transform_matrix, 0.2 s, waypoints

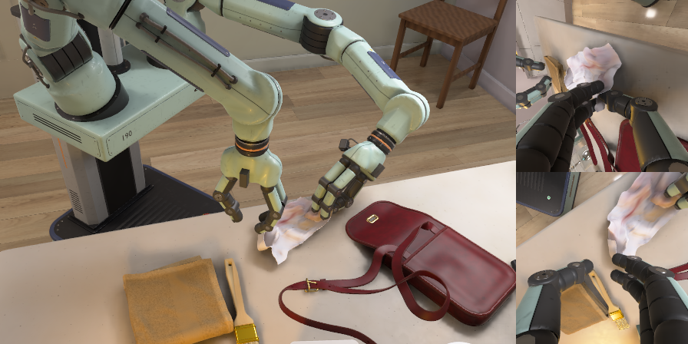R 593 -247 92, 0 0 -100, 96 28 0, 30, tips 0 -26 176, 15 26 178, -15 26 178. L 687 -80 34, -27 -72 -64, 26 59 -77, 0, tips 0 6 177, 15 -5 179, -15 -7 178. Camera 959 -828 790, -40 65 -64, 84 54 4
right matrix: -0.280 0.960 -0.001 0.593 0.960 0.280 0.003 -0.247 0.003 0.000 -1.000 0.092; gripper: 0.030; thumb: 0.000 -0.026 0.176; index: 0.015 0.026 0.178; middle: -0.015 0.026 0.178
left matrix: -0.927 0.259 -0.272 0.687 0.374 0.589 -0.716 -0.080 -0.026 -0.766 -0.643 0.034; gripper: 0.000; thumb: 0.000 0.006 0.177; index: 0.015 -0.005 0.179; middle: -0.015 -0.007 0.178

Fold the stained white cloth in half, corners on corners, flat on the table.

right matrix: -0.470 0.883 -0.002 0.599 0.883 0.470 0.002 -0.235 0.003 -0.001 -1.000 0.076; middle: -0.015 0.026 0.177
left matrix: -0.927 0.259 -0.272 0.687 0.375 0.588 -0.717 -0.080 -0.026 -0.766 -0.642 0.034; thumb: 0.000 -0.016 0.165; index: 0.015 0.014 0.170; middle: -0.015 0.010 0.170
